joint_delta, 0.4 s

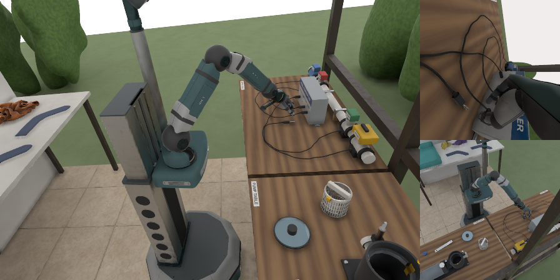R joints -42 36 101 -6 -54, 561 421 66, 61 -12 -79, 14 99 -4, 10, tips 15 29 124, 16 65 125, 6 43 74. Torso joints 547. Base. Camera 368 -789 839, -17 77 -61, 99 13 -11

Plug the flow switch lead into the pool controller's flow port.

R507497533457513503t499498500i500502500m500500501 B500500500
